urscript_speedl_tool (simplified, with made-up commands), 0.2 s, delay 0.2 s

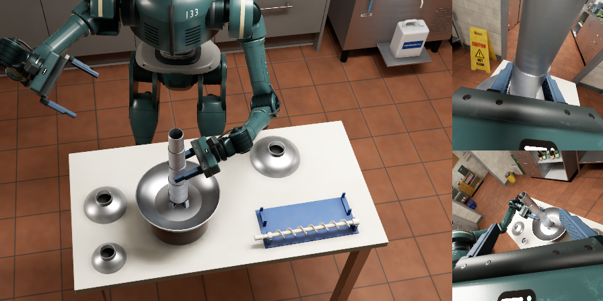R -321 1179 1065, 87 42 -25, -41 38 -83, 110. L -89 1450 1022, -90 26 -34, -36 0 93, 51. Base. Camera 2470, 3 80 60, 100 -4 0

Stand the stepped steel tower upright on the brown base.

right: speedl(in_tool([0.000, 0.000, 0.000, 0.00, 0.00, 0.00]), a=5)
right: rq_move(0)
left: speedl(in_tool([-0.042, 0.003, 0.009, 0.00, 0.00, 0.00]), a=5)
left: rq_move(160)
set_base([0.000, 0.000, 0.00])
